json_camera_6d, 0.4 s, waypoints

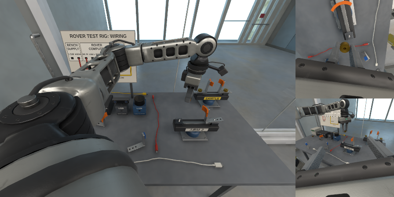R 397 145 102, -48 -48 73, 85 -46 26, 110. L 176 -5 490, -1 79 62, -46 54 -70, 25. Base. Head 52 38. Camera 1327, 0 -79 -62
{"right": {"position": [0.397, 0.145, 0.102], "rotation": [-0.209, -0.747, -0.631, 0.849, -0.458, 0.261], "gripper": 0.110}, "left": {"position": [0.176, -0.005, 0.490], "rotation": [0.886, 0.289, -0.361, -0.463, 0.543, -0.700], "gripper": 0.025}, "base": [0.000, 0.000, 0.000], "head": [0.906, 0.663]}

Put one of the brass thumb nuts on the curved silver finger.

{"right": {"position": [0.397, 0.145, 0.102], "rotation": [-0.209, -0.747, -0.631, 0.849, -0.458, 0.262], "gripper": 0.110}, "left": {"position": [0.308, 0.007, 0.483], "rotation": [0.922, 0.241, -0.303, -0.387, 0.564, -0.730], "gripper": 0.000}, "base": [0.000, 0.000, 0.000], "head": [0.906, 0.663]}
